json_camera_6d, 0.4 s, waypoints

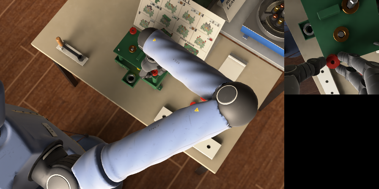R 54 -100 1611, 4 27 96, 86 -50 10, 21, tips 0 -22 176, 15 22 178, -15 20 177. Base. Camera 2509, -5 -27 -96
{"arm": {"position": [0.054, -0.100, 1.611], "rotation": [-0.508, -0.822, 0.258, 0.861, -0.499, 0.104], "gripper": 0.021, "thumb": [0.000, -0.022, 0.176], "index": [0.015, 0.022, 0.178], "middle": [-0.015, 0.020, 0.177]}, "base": [0.000, 0.000, 0.000]}

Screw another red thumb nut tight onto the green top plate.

{"arm": {"position": [0.054, -0.099, 1.617], "rotation": [-0.508, -0.822, 0.257, 0.861, -0.499, 0.104], "gripper": 0.005, "thumb": [0.000, -0.012, 0.172], "index": [0.015, 0.012, 0.174], "middle": [-0.015, 0.013, 0.175]}, "base": [0.000, 0.000, 0.000]}
